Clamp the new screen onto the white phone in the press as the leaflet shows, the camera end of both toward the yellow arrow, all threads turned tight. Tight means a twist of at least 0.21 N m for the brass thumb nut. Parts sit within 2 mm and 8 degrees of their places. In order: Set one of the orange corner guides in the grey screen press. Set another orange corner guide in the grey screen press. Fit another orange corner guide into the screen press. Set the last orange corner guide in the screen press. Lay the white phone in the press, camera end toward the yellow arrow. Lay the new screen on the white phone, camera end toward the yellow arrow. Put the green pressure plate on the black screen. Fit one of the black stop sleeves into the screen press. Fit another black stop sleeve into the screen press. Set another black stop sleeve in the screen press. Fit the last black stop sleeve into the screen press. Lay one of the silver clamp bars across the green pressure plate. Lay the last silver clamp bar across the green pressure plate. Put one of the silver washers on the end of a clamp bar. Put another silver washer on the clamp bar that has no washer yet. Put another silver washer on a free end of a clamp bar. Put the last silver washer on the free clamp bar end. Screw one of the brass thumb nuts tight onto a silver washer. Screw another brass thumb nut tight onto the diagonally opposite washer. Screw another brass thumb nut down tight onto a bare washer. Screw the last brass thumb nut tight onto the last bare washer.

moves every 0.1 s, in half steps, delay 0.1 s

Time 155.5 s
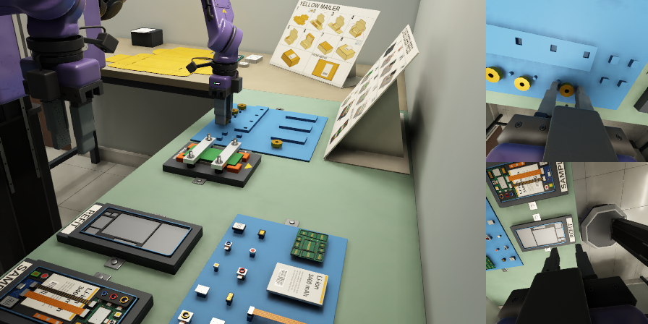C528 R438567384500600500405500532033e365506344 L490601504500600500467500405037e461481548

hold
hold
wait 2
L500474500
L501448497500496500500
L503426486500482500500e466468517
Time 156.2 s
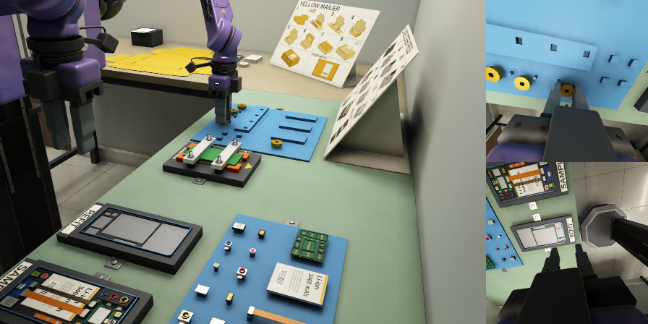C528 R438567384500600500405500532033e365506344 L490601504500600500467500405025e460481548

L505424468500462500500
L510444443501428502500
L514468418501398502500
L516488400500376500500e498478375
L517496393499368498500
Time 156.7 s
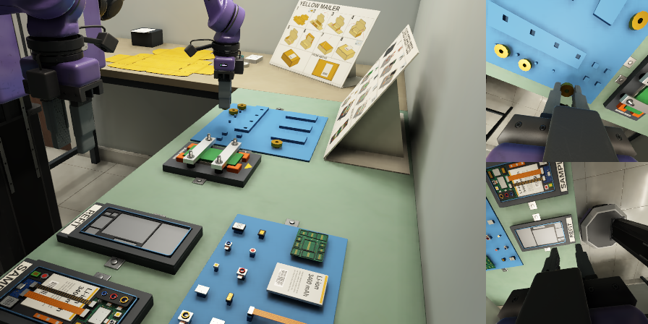C528 R438567384500600500405500532033e365506344 L492588496500600501503501400025e455473542

L517500393497364499500
L517500393497364499500
L517500393497364499500e479514377
L519498392499364498500e478522384
L518498395499368498500
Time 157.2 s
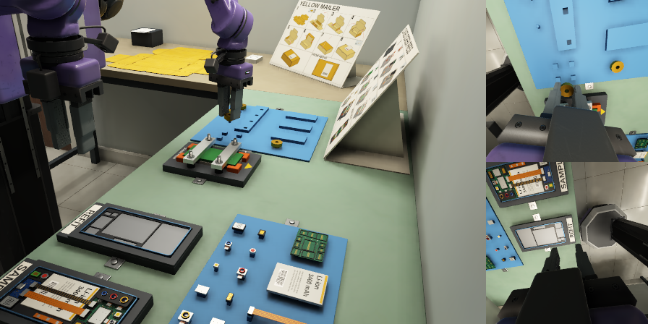C528 R438567384500600500405500532033e365506344 L495587474500600501585501447025e452473514

L516498402499376498500
L511500421497402499500
L508500443497430499500
L505500468498460501500
hold
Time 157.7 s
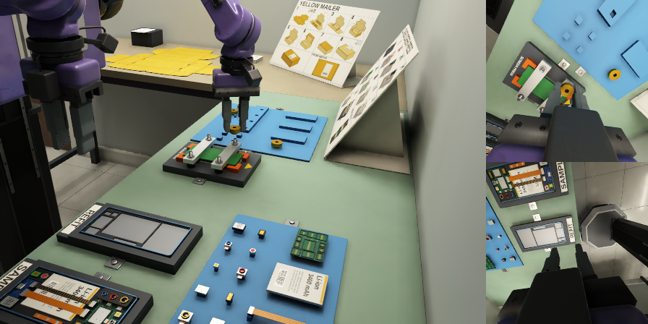C528 R438567384500600500405500532033e365506344 L498587454500600500597500525025e448479495

hold
hold
hold
L500502500
L500506500e508502505
L500510500e512504508
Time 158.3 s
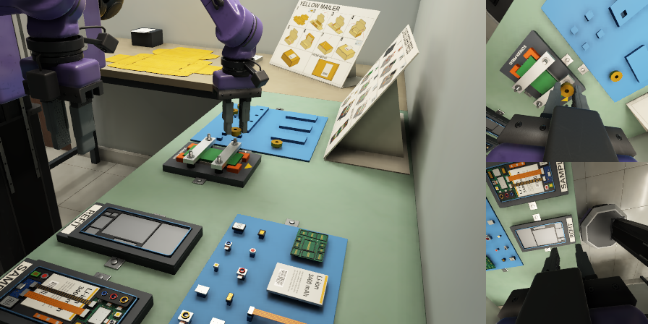C528 R438567384500600500405500532033e365506344 L499587453499600500594501533025e447480493

L500514500499500498500e514506510
L500514500e510508505
L498514501e509508501
L500510500
hold
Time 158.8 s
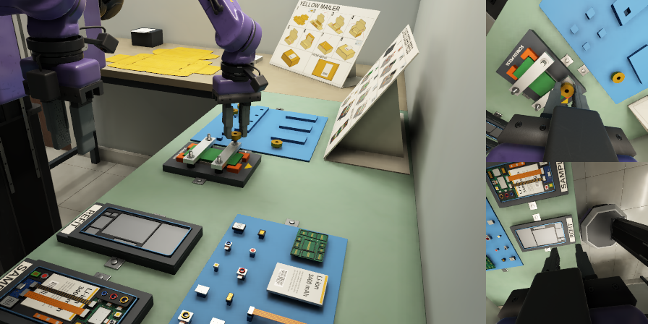C528 R438567384500600500405500532033e365506344 L499590453500600500594500533025e450481494

hold
hold
L498504501500550500500
L498506501500600500500
L500508500500638500500
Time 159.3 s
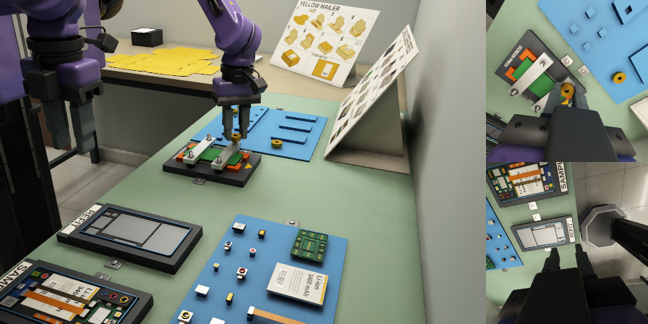C528 R438567384500600500405500532033e365506344 L499591453500600500596500528025e451481495

L500506500500650500500e546514549
L500506500500652500500
L500506500500654500500
L500506500500654500500e547526555
L500506500500654500500
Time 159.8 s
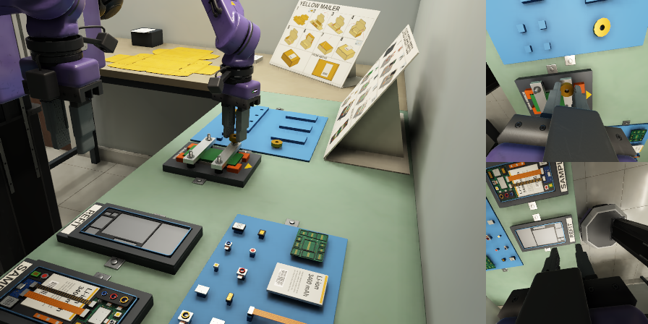C528 R438567384500600500405500532033e365506344 L499591453500600500572500431025e459483504

L500506500501654502500
L500506500501654502500e543540550
L500506500501654502500
L500506500500654500500
L500506500500654500500e534548545
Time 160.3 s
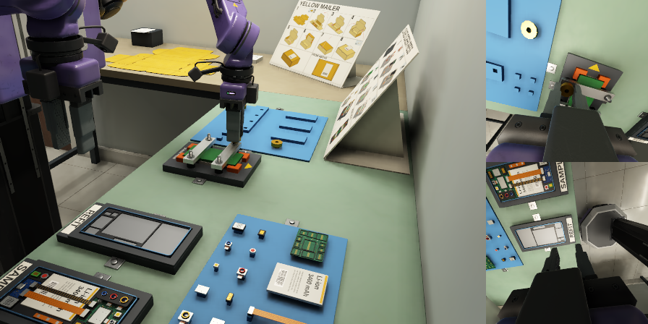C528 R438567384500600500405500532033e365506344 L499591453500600500469500405025e467490515

L500506500500656500500
L500506500500656500500
L499506498500654500500e525550533
L499506498500654500500
L499506498500654500500e523556528
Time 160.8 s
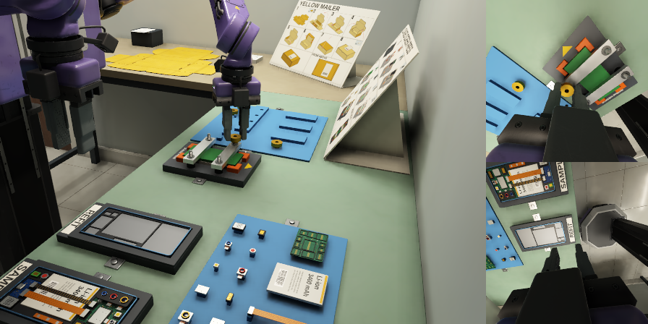C528 R438567384500600500405500532033e365506344 L499591453500600500401500487025e473499523

L499506498500654500500
L499506498500654500500
L499506498500654500500e514550520
L499506498500656500500
L499506498500656500500
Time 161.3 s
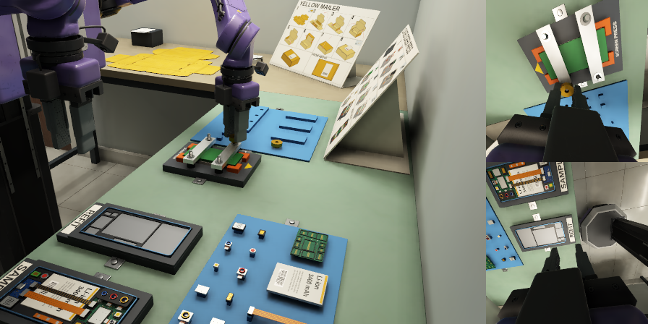C528 R438567384500600500405500532033e365506344 L499591453500600500444500583025e477508529

L497506499501654502500e509548512
L498506501500654500500
L498506501500654500500e507550512
L498506501500656500500
L498506501500654500500e504542509
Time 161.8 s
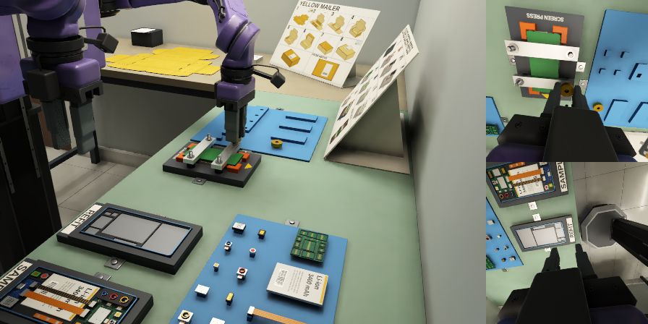C528 R438567384500600500405500532033e365506344 L499591453500600500551500586025e479517532

L500506500500654500500
L500506500500646500500e502542506
L500506500500606500500
hold
hold
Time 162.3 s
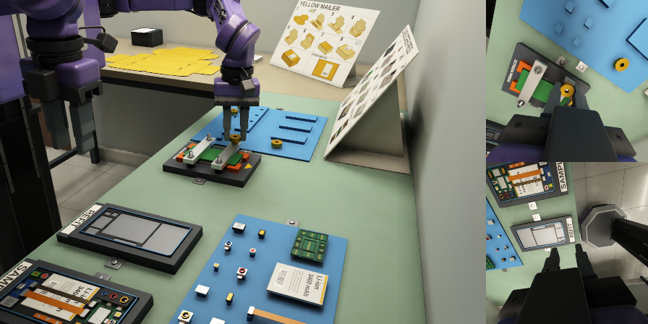C528 R438567384500600500405500532033e365506344 L499591453500600500600500500025e479525534

L500506500500506500500
hold
hold
L500506500500500500510
hold
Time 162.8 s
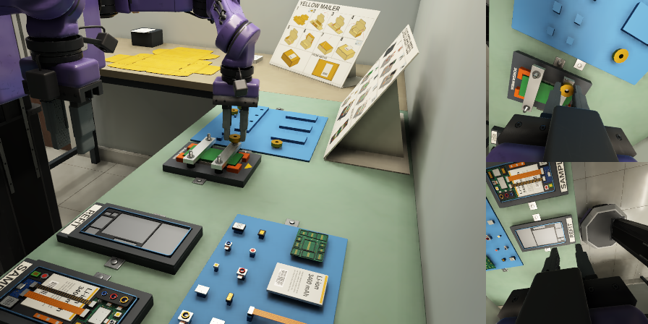C528 R438567384500600500405500532033e365506344 L499591453500600500600500490025e479526534

L500502500
hold
L498498501500474500500
L500500500500426500500e499482498
L500500500500384500500
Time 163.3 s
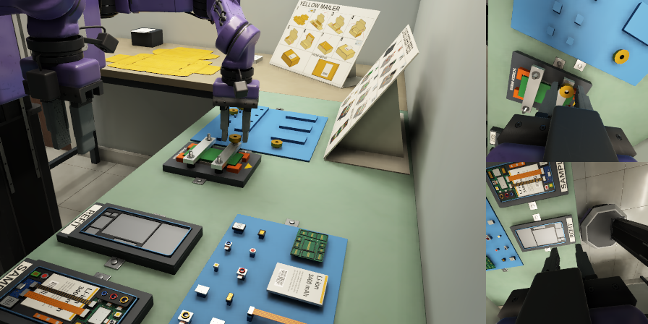C528 R438567384500600500405500532033e365506344 L499592453500600500600500493035e479526534

L500500500500360500500e499468492
L500498500500352500500
L500500500500348500500e497466493
L500500500500348500500
L500500500501348502500
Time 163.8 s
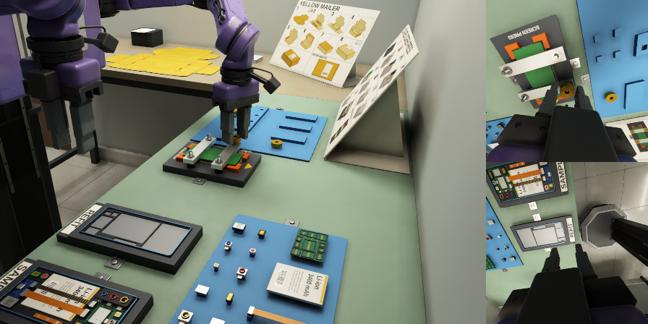C528 R438567384500600500405500532033e365506344 L499592453500600500563500577035e479519532

L500498500500348500500e494462485
L500500500500348500500
L498500501500348500500
L501500502500348500500e489456483
L501498502500348500500
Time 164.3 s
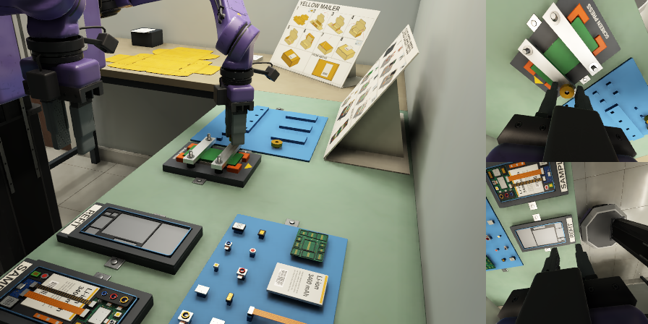C528 R438567384500600500405500532033e365506344 L499592452500600500459500591035e477510529

L500498500500348500500e487458477
L500500500500348500500
L500500500500348500500e482458475
L500500500500348500500
L500500500500348500500
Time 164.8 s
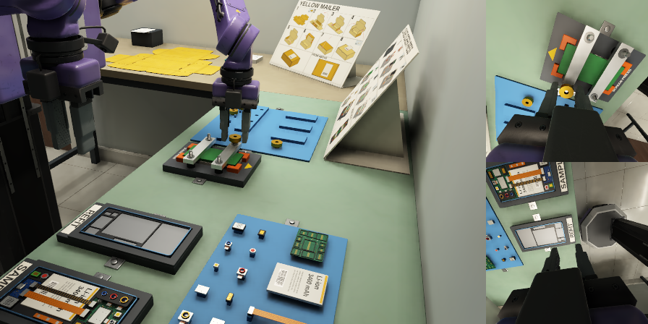C528 R438567384500600500405500532033e365506344 L499592453500600500400500503035e474501524

L500498500500348500500e476458466
L500498500500348500500
L500500500500348500500
L501500502500350500500e467462459
L501500502500350500500
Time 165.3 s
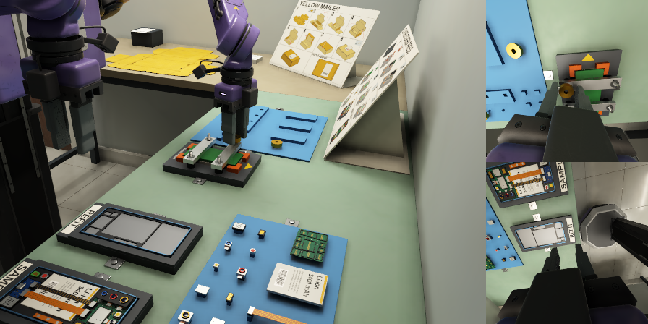C528 R438567384500600500405500532033e365506344 L499592453500600500453500412035e469492516

L500498500500350500500
L500498500500348500500e463470452
L500498500499348498500
L500500500500348500500
L500500500500348500500e460482451
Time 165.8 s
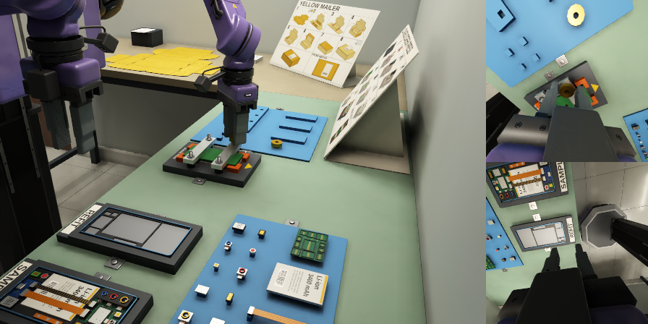C528 R438567384500600500405500532033e365506344 L499592453500600500558500418035e461485506

L502500499500372500500
L501500502500414500500
L501500502499456498465
hold
L500500500
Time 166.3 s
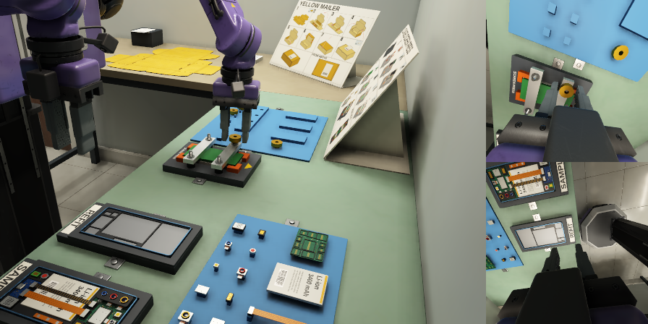C528 R438567384500600500405500532033e365506344 L499592453500600500599500486033e455482499

hold
L500500500500526500500
L500500500500574500500
L500500500500618500500e533512543
L500500500500642500500
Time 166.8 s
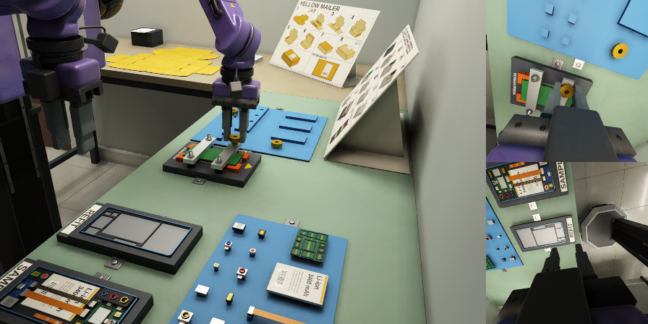C528 R438567384500600500405500532033e365506344 L499592453500600500597500474025e455482500

L500500500500650500500
L500500500500652500500e544526554
L500500500500652500500
L500500500500652500500
L500500500501654502500e538540550
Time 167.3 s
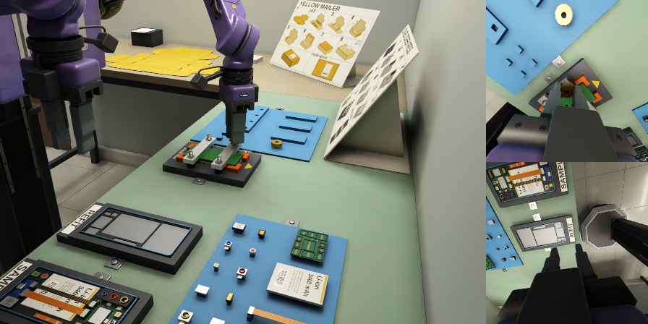C528 R438567384500600500405500532033e365506344 L499592453500600500523500403025e464487510

L500500500500654500500
L500500500500652500500e535546547
L500500500500652500500
L500500500500652500500
L499500498500652500500e525548533
